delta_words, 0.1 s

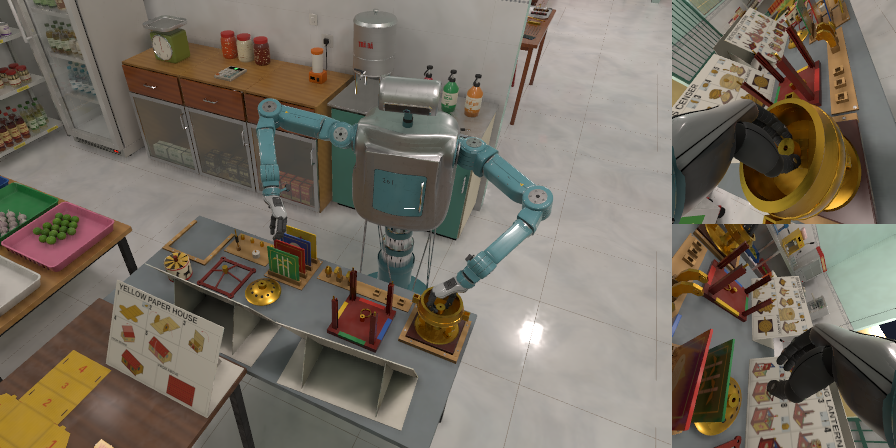R -228 1157 1321, -23 92 -33, 50 -18 -85, 28, tips 15 25 124, 20 68 125, 4 68 125. L 349 1276 1078, 0 100 -1, 99 0 16, 25, tips 16 -27 124, 21 -67 126, 4 -67 125. Base. Camera 1404, 0 64 77, 100 1 0

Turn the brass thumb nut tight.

R right 0 open 1t500500500 L right 2 down 1 near 1 tipaway 1 cw 22 close 16t500491498i500509498m500504499 B500500500
